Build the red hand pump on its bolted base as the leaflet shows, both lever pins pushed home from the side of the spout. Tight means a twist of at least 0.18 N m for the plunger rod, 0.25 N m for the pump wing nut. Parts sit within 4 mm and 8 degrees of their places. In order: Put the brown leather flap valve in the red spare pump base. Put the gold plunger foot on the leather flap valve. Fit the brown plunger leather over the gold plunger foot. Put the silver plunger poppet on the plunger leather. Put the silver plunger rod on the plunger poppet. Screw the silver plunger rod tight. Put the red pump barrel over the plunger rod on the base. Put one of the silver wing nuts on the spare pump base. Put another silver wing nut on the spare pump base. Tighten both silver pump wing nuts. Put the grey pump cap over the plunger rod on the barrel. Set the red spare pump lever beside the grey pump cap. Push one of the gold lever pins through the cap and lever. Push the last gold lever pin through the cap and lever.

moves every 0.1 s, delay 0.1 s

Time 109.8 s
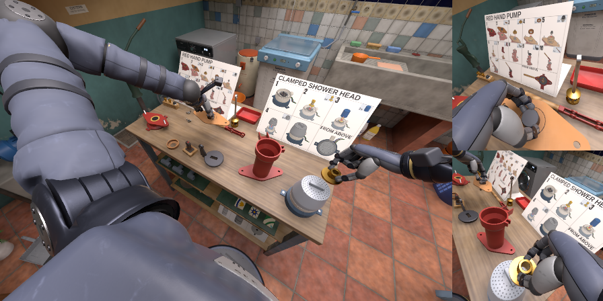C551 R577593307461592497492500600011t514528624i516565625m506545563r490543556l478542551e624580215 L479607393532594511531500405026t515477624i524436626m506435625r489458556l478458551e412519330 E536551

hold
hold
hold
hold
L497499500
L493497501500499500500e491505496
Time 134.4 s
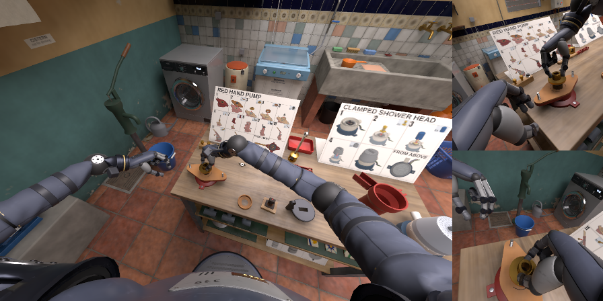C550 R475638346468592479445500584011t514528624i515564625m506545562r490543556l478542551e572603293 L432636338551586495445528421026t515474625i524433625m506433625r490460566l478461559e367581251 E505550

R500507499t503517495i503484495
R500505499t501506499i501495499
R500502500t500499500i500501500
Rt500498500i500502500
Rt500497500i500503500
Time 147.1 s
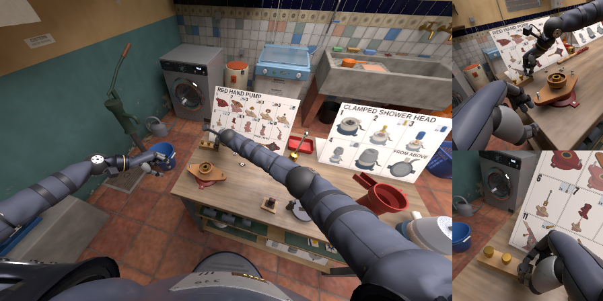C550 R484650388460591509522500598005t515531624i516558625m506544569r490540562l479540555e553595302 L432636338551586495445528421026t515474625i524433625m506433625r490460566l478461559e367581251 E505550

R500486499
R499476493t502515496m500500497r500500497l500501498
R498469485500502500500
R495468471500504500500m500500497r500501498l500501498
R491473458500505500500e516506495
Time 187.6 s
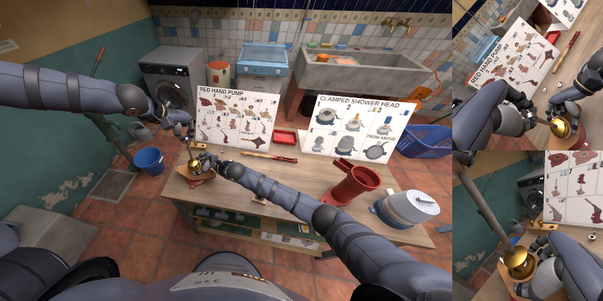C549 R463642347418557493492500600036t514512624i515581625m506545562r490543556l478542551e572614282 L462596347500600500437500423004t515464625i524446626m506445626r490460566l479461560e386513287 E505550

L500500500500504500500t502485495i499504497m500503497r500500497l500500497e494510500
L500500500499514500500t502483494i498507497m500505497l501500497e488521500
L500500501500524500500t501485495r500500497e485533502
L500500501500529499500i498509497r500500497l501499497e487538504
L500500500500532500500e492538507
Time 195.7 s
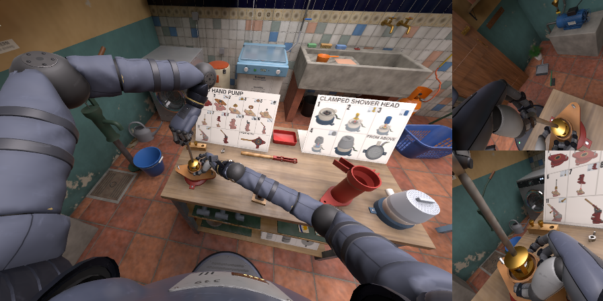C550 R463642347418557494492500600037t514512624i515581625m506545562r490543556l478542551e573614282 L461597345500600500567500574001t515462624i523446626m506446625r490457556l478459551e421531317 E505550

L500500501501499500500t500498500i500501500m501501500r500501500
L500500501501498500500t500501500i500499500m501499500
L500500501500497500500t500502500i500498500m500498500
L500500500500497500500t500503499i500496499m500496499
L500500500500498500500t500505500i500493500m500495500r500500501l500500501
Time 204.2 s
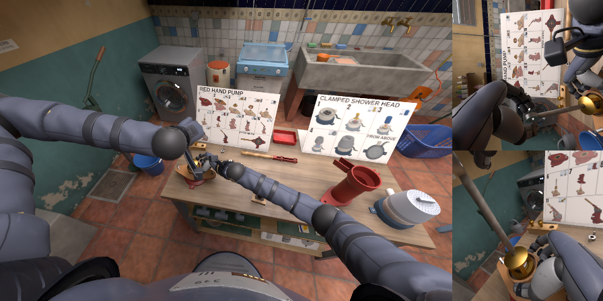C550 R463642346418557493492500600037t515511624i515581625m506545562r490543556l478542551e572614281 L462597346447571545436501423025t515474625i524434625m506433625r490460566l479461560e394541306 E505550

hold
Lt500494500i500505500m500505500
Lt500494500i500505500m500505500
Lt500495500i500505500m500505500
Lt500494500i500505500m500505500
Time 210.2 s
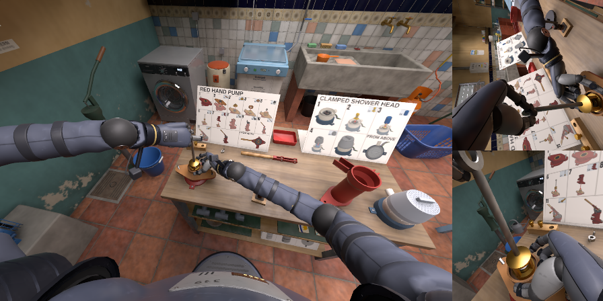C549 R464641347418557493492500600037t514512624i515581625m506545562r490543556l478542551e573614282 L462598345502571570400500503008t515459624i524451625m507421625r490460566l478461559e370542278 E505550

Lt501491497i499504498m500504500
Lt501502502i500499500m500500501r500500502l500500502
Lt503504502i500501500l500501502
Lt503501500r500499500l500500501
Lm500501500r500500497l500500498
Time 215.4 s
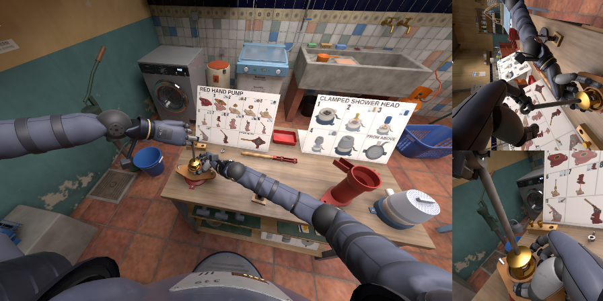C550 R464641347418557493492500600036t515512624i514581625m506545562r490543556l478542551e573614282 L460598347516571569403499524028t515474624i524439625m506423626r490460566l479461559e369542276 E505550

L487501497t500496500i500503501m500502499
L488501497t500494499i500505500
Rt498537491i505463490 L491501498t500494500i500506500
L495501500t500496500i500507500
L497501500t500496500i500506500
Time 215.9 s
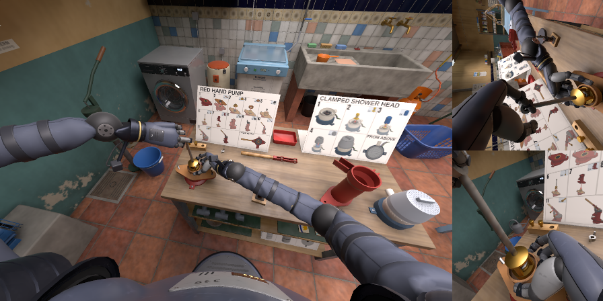C549 R463642347418557494492500600036t514512624i516581625m506545562r490543556l478542551e573614282 L455598346517571569403500524018t515468625i524445626m506424625r490460566l479461559e366545271 E505550

Lt500495500
hold
Lt500496500
Lt500495500
Lt500495500
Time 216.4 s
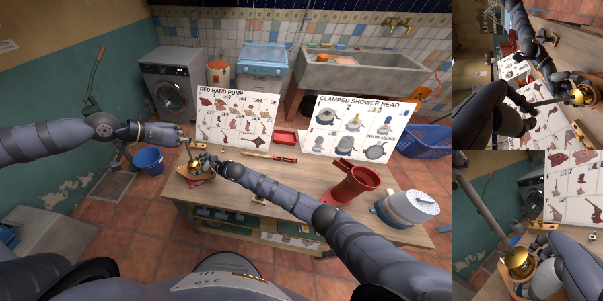C550 R463642347418557493492500600036t514512624i516581626m506545562r490543556l478542551e572614282 L455598346517571569403500524010t515462625i524450626m506424625r490460566l479461559e366545270 E505550

Lt500498500i499502500
Lt500500499i499503499r500500499
Rt501537491i503464490 Ll500500499
hold
Lr500500499
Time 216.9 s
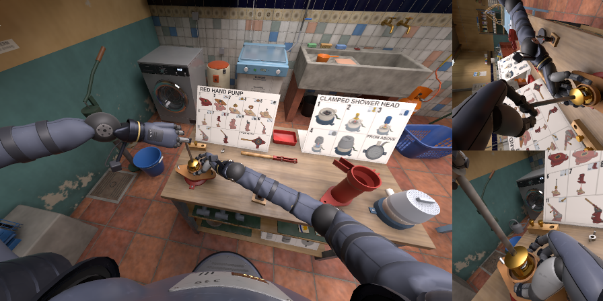C550 R463642347418557493492500600036t514512624i516581625m506545562r490543556l478542551e572614282 L455598346517571569403500524008t515461624i524451625m506424625r490460565l479461558e366545270 E505550

hold
hold
hold
hold
hold
hold
hold
hold
Rt502537491
hold
hold
hold
hold
hold
hold
hold
hold
hold
hold
hold
Rt503537491
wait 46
Rt503537491
hold
hold
hold
hold
hold
hold
hold
hold
hold
hold
hold
hold
hold
hold
hold
hold
hold
hold
hold
hold
hold
hold
hold
hold
hold
hold
hold
L501500500
L504499499
L508499497
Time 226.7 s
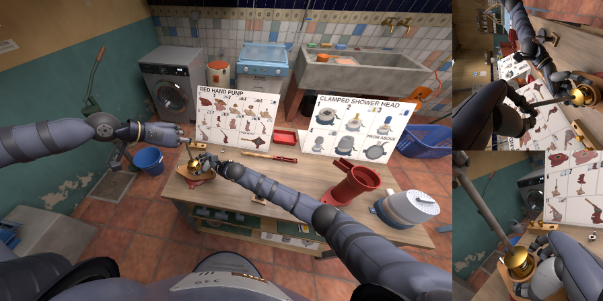C550 R463642347418557494492500600037t516512624i516581625m506545562r490543556l478542551e572614282 L455598346517571569403500524008t515461624i524451625m506424625r490460565l479461558e366545270 E505550

L509497496
L507494494
L504492492i500499500
L503492492
L502493492t500503500i501492502m500502500
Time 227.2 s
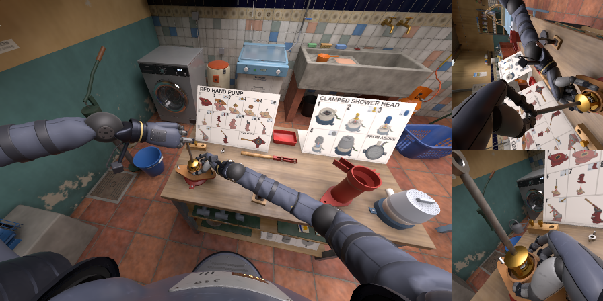C550 R463642347418557494492500600037t516512624i516581625m506545562r490543556l478542551e572614282 L458596343517571569403500524008t515461624i524451625m506425625r490460565l479461558e366544271 E505550

L502494493t500510500i501488501m500504500r500500501l500500501
L501496495t500514500i500483501m500505500
L501498497t500512500i499486499
hold
Li500496499
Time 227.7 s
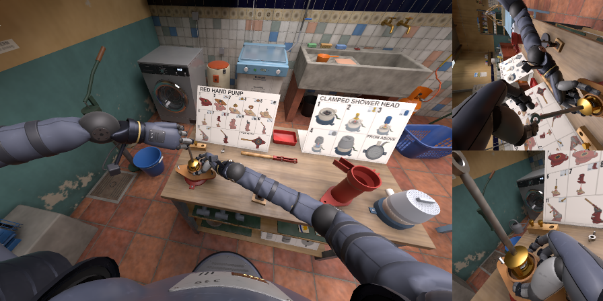C550 R463642347418557494492500600037t516512624i516581625m506545562r490543556l478542551e573614282 L459593340517571569403500524028t515474624i524433626m506430625r490460566l479461559e366544269 E505550

L500500500
hold
hold
L502500501500495500500
L504500502500490500500t501493499i499504499m500503499
L506501502500487500500t500498500i500502500m500502500
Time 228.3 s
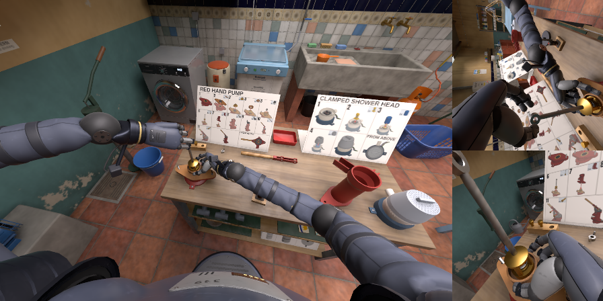C550 R464642347418557494492500600037t516512624i516581625m506545562r490543556l478542551e573614282 L460593340513571570402500519030t515476624i524431625m506430625r490460566l479461559e366543269 E505550

L507501503500485500500t501491498i499504499m500504499r500500499l500500499e506495513
L507500504500484500500t500502500i500499500m500499500r500500501l501500500
L507500504500483500500t500493498i500503499m500503499r500500499l500500499
L507501504500483500500t499504501i501499501m500499501r500500501l500500501
L506501505500483500500
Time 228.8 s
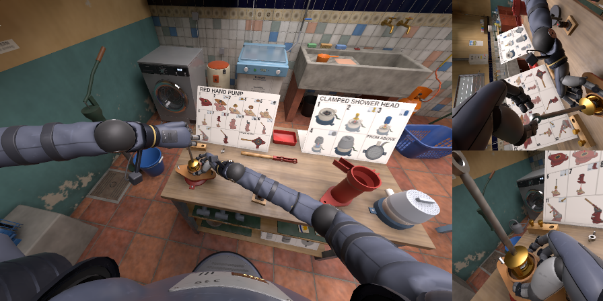C550 R463642347418557494492500600037t516512624i516581625m506545562r490543556l478542551e572614282 L462594342493571570400499491020t515469623i523434624m506434624r491460565l479461559e369542276 E505550

L503503507500483500500
L501506508500484499500
L499507507500486499500
L499505505501489500500
L499503503501494501500
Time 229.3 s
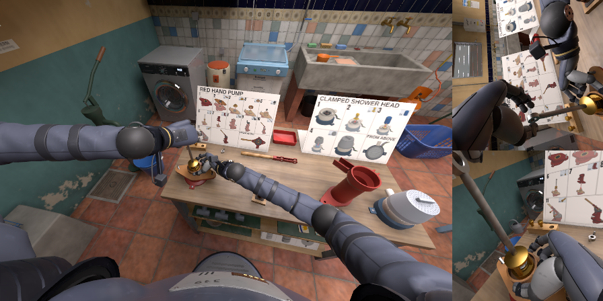C550 R463642347418557494492500600037t516512624i516581625m506545562r490543556l478542551e572614282 L463596345474571565407500463025t515473624i524433626m506433625r490460566l478461560e375544287 E505550

L500501501500498500500
hold
hold
hold
Lt500496501i500506500m500505500
hold
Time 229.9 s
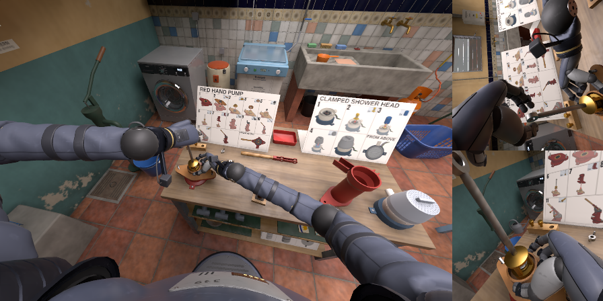C550 R463642347418557494492500600037t516512624i516581625m506545562r490543556l478542551e572614282 L462597346472571565408500460025t515473624i524433626m506433625r490460566l478461560e377545289 E505550

Lt500495500i500506500m500505500
Lt500494500i500506500m500505500
Lt500494500i500506500m500505500
Li500506500m500505500
Lt500494500i500507500m500505500
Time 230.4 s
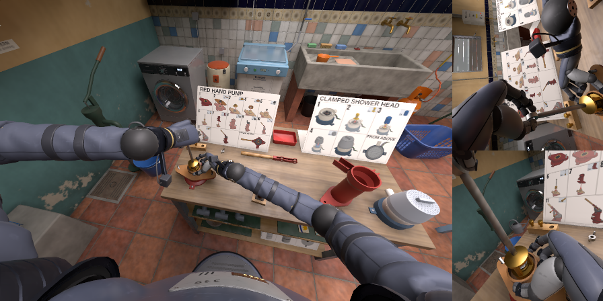C550 R463642347418557494492500600037t516512624i516581625m506545562r490543556l478542551e572614282 L462597346472571565408500460007t515465625i524444626m506442626r490460566l478461560e377545289 E505550

Lm500505500
Lt500499499i499502499m500506500
Lt501490497i498507498m500504498
Lt503475490i496513495m499509495r500500498l501500498
Lt505463482i495519492m499514491r500500497
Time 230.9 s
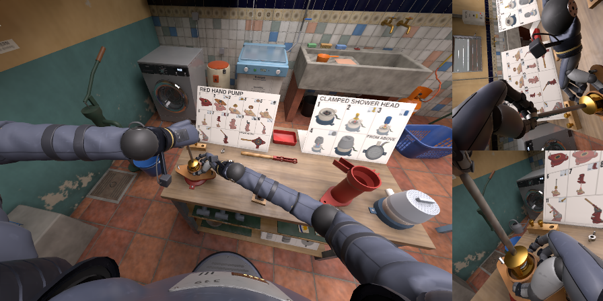C550 R463642347418557494492500600037t516512624i516581625m506545562r490543556l478542551e572614282 L462597346472571565408500460003t515464625i524447627m506446626r490460566l478461560e377545289 E505550

L499500500500505501500t505460479i494521490m499516490l501500497
L498500499500515501500t504462480i494522489r500500497l501500497e488495482
L497500498500522500500t502464480r500500497
L496500498500524500500t502465481i493524489l500500498
L497501499500523500500i493524488r499500497l500500498
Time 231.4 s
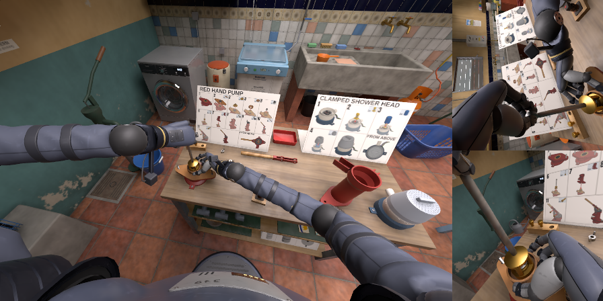C550 R463642347418557494492499600037t516512624i516581625m506545562r490543556l478542551e572614282 L462597345487571570402500482000t517459624i525445627m504448624r491460562l480461556e372543283 E505550

L498500500499521500500
L498500500499520501500t501466482i493525488r500500497l500499498
L498500501500517501500
Rt501537491 L498500501500515500500
L498500501500514500500t500466482r500499499l500499498
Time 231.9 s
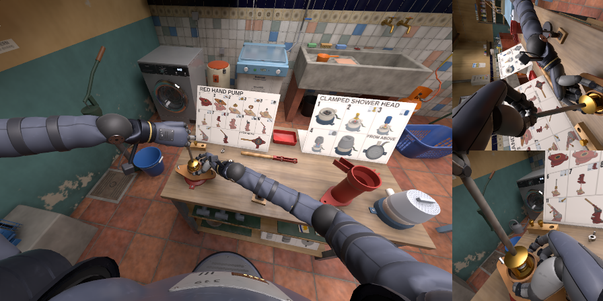C550 R463642347418557494492499600037t516511624i516581625m506545562r490543556l478542551e572614282 L462597345514571569402500520000t517459624i525445627m504448624r491460558l479460553e370537276 E505550

L499500500500512500500
L500500500500507500500e496513498
L500500500500503501500t499466482r499499499l500499499
hold
hold
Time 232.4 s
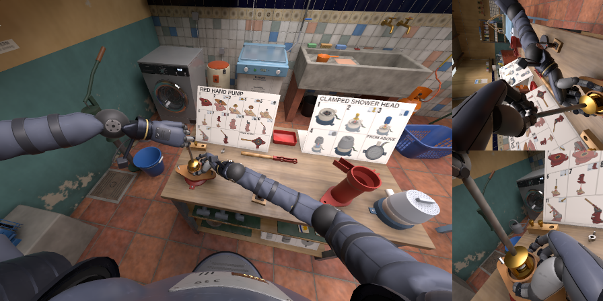C550 R464642347418557494492500600037t516511624i516581625m506545562r490543556l478542551e573614282 L462597345522571567405501531000t517459624i525445627m504448624r490459557l478459551e369542276 E505550

Li492525488r500498499
hold
L499500500501503501500
L498500500500509501500t498466482m501514492
L497500501500515500500
L498500501500517500500
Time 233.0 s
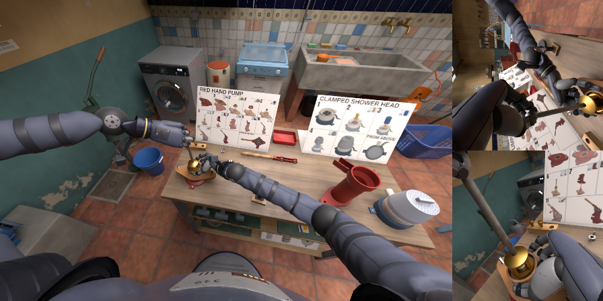C550 R463642347418557494492500600037t516511624i516581625m506545562r490543556l478542551e572615282 L462597345528571565408500539000t517459624i525445627m503448624r490457556l478458551e369543276 E505550

L499499501500515500500
L500499501501509500500t497466482i492526487m502514491
hold
hold
L500499500500500501500t496466482m498511494
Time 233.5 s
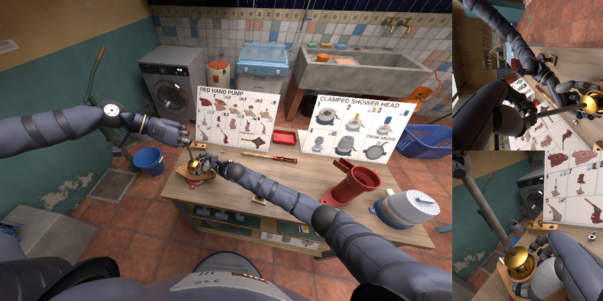C550 R463642347418557494492500600037t516511624i516581625m506545562r490543556l478542551e572615281 L462597345539570559416501554000t518460624i525446627m508448624r490457556l478458551e369546278 E505550

L500500500
hold
L499500500500504501500t495466481m501513492
L498499500500512501500
L498499501500519500500
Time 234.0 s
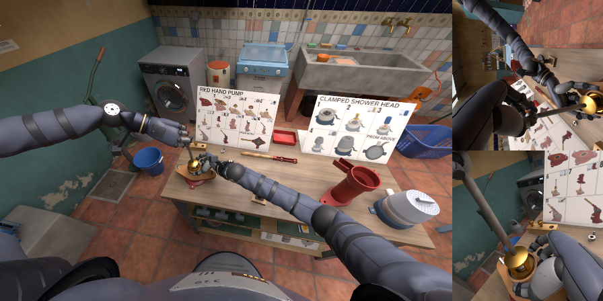C550 R463642347418557494492500600037t516511624i516581625m506545562r490543556l478542551e572615281 L461597345541571557418500558000t517460624i525445627m503449624r490457556l478458551e370546278 E505550

L498499502501521500500e511500518
L499499502501518501500
Rt499538491 L499499501500511501500
Lt494465481i492527487
hold
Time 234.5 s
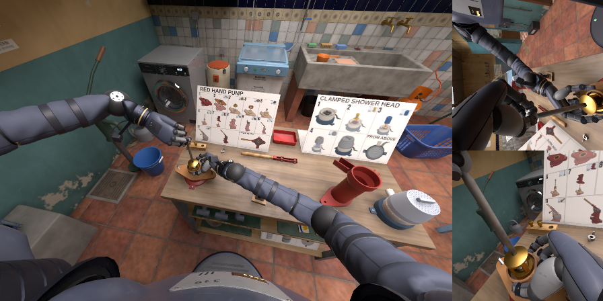C550 R463642347418557495493499600037t517511624i515580625m506545562r490543556l478542551e572615281 L461597345555571544437501577000t517461624i525445627m503449624r490457556l478458551e374547285 E505550

hold
Lt493465481i493528486
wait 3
Rt497538490i504465491 L500498499
Lt492465481i493528486
hold
hold
L501498499501498500500t497478491i496518493m502508496
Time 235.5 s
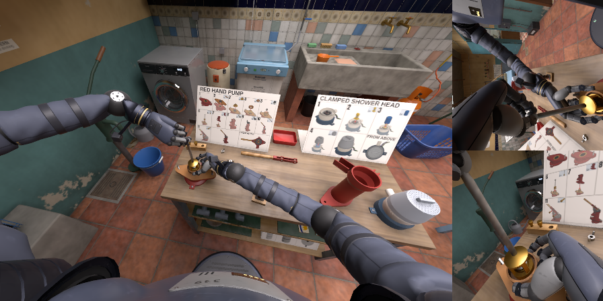C550 R464642347418557495493500600037t516511624i515580625m506545562r490543556l478542551e572615281 L461597345555571544437500577000t516461625i524445627m503449624r490457556l478458551e374547285 E505550

L501498499501495500500t499496499i499503499m500501499
L501498498501492500500t500501500i499499500m499499500
L501499499500490500500t499502500i498497500m499497500
L501499499500488500500t498504500i500496500m499497500
L501499499499488501500t498506500i499493499m499493500r500501501l500501501
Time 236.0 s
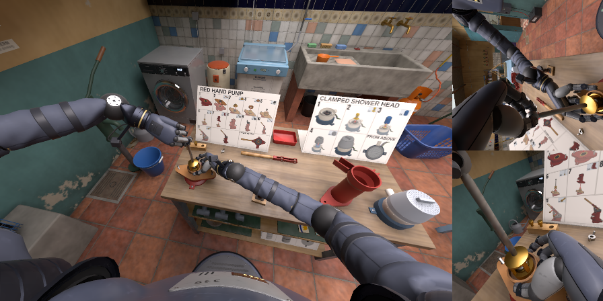C550 R463642347418557494492500600037t515511624i516581625m506545562r490543556l478542551e572615281 L462597345548571552426500568003t518463625i524442627m503446624r490457556l478458551e372547282 E505550

R500501499 L501499500495491504500t497515499i499488498m500485500r500501502l501503503
L502500501489494507500t497515499m502488501r500502506l500501504
R501500499 L504499503480494513500t498508499i500494499m502492501r500501504l500501503e518479525
L505498504472492517500t499501500m503497501l500500506e528470534
L505498505468491520500t500497500r500502503
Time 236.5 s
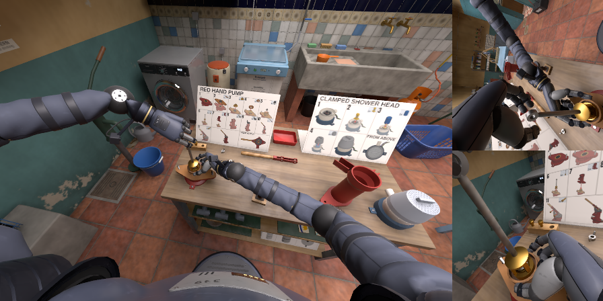C550 R464641346418558493492500600036t513512624i516581626m506545562r490543556l478542551e573614282 L462596345525590536416502554031t515477624i524431625m505432625r490459561l478460555e378538289 E505550

R501501499t502537491 L505499505469491520500r500502503
L504499504476493516500r500501503
L502500502484495510500i500501500r500500502e520499518
L500500500492498505500
Lr500499501
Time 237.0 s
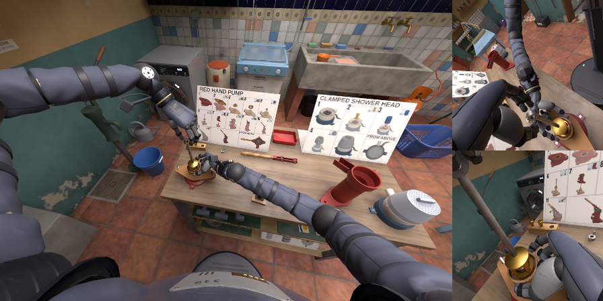C550 R463641346418557493492500600036t513512624i516581626m506545562r490543556l478542551e573615281 L462597346500600500410500543029t515475624i524431625m506431626r490461565l478460559e391533302 E505550

Rt503537491 L500499499500500500500r500499501
hold
hold
hold
L500501500
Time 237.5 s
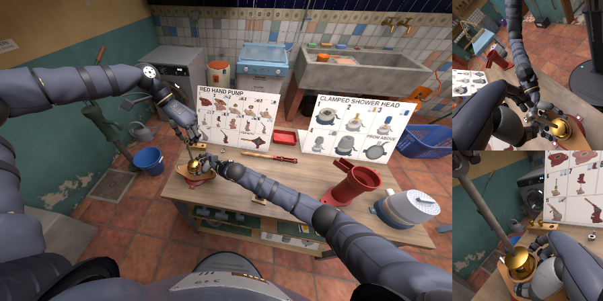C550 R464642346418558493492500600036t514512624i516581626m506545562r490543556l478542551e573614281 L462596345500600500410500543029t515475624i524432625m506431626r490460566l478460559e391533302 E505550

L500502501
hold
Rt504537491 L500500500
hold
hold
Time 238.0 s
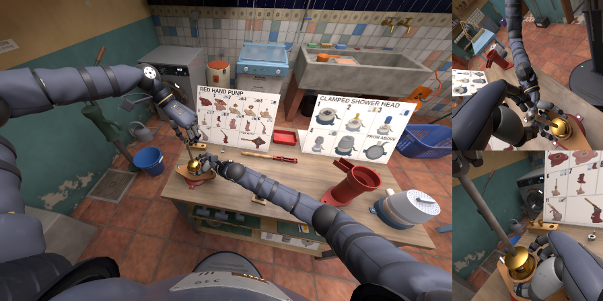C550 R464642346419558493492500600037t514512624i516581626m506545562r490543556l478542551e573614281 L462597346500600500410500544029t515475624i524432625m506431626r490460566l478460559e391533302 E505550

hold
R500499499t501519497i501481497 L500500500500498500500
Rt499500500i500500501 L500500500500496500500
R500499500t500499500i500501500 L500500499500495500500
Rt500497500i501502500 L501500499500496500500t500497500i500503500m500505499
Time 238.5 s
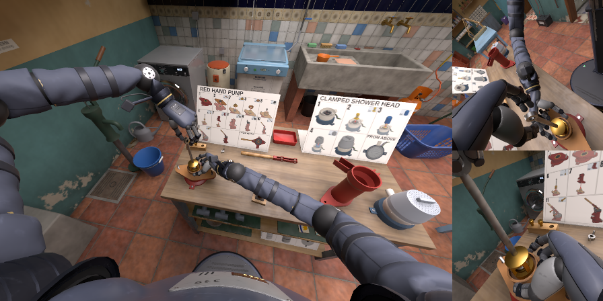C550 R464642346419558493492500600039t515510624i516583626m506545562r490543556l478542551e573615281 L462597346500600500408500539029t515475624i524432625m506431626r490460566l478460559e390533301 E505550

R500499500t500497500i500503500 L501500499500498500500t500496500i500504500
Rt500491500i500507500m500499503r500499502l500499501 L500499500i500504500m500505500
Rt500489500i499512500m500499506r500496503l501497503 Lt500497500i500504500m500504500
Rt500493500i499507500r500499505l500499504 Lt500497500i500504500m500504500
Rm500500506r500499504l500499503 L500500500t500497500i500504500m500505500
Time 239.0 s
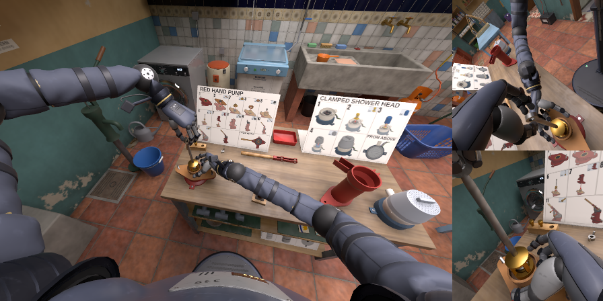C550 R464641346419558493492500600055t515499624i515595626m506544567r490540559l478540553e573614281 L462597346500600500407500537017t515470624i524437625m506438625r490460566l478460559e390533301 E505550

Rm500500506r500502505l501499506 Lt500497500i500505500m500504500
Rt500501500m500499505r500499505 Lt500496500i500505500m500505500
Rr500499504 L500500500500502500500i500505500m500505500
L500500500500513500500t500496500i500505500m500505500
Rm500500501r500500501 L500500499500525500500t500496500i500505500m500505500
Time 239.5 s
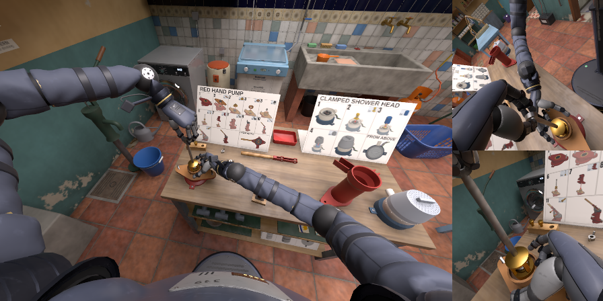C550 R464641346419558493492500600054t515500624i515594626m506543574r490540565l479539559e573615281 L462597346500600500409500540007t515466624i524444625m506445625r490460566l478460559e390533301 E505550

L500501499500530500500t500496500i500505500m500504500
L500501500500531500500t500497499i499502499m500501499e523500516
L500500500500532500500t500491497i498504498m500502498r500500498l501500499
L500500499500532501500t500486495i498506497m499504497r500500497l501500497
L500500499500532501500
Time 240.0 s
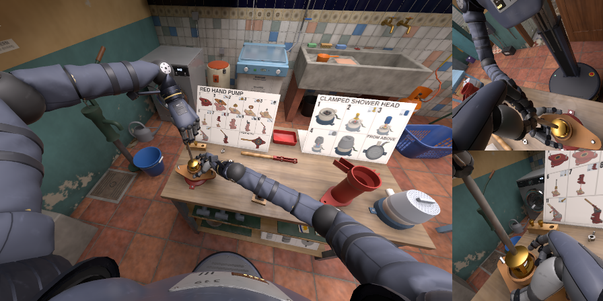C550 R464641346419558494492500600054t515500624i515594626m506543574r490540566l479539559e573614281 L462597345501600500444500583002t516464624i523446626m506447625r490460565l479460559e400535309 E505550

L500500500500532500500t500486495i499508497m499506497r500500497e524499512
L500500499500531500500r500500497l500500498
L500500499500531501500t500491497i499505498m500504498l501499498
L499500500500531501500r500500497l500499498e519497507
L499500500500529500500l500499498
